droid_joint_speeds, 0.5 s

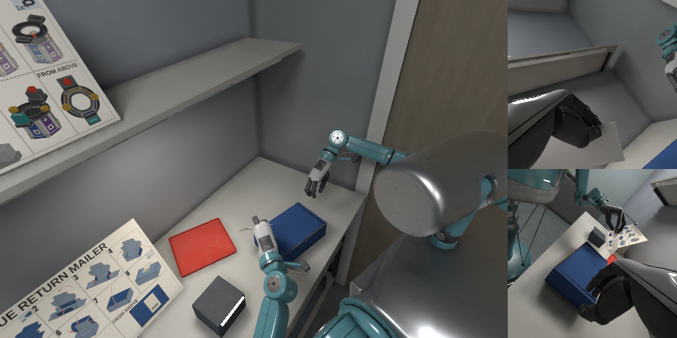R joints 72 40 -54 76 100 -84 -64, 540 -203 139, 0 3 -100, -4 100 3, 26, tips 15 26 124, 21 67 126, 4 67 125. L joints 16 35 -38 134 149 40 -113, 496 97 202, 75 -37 -55, -58 6 -82, 0, tips 14 -42 123, 22 -50 125, 4 -55 125. Torso joints 270. Base. Camera 18 421 881, 66 -43 -61, -59 -81 -6

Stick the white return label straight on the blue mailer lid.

[0.00, 0.00, 0.00, 0.00, 0.00, 0.00, 0.00, 0.73, 0.000, 0.000, 0.000, 0.000, 0.000, 0.000, 0.000, 0.000, 0.000, 0.13, -0.72, -0.41, -0.34, -0.54, 0.32, -0.16, 1.00, -0.001, 0.016, 0.010, 0.001, -0.010, 0.005, 0.001, -0.007, 0.004, 0.001, 0.000, 0.000, 0.000]
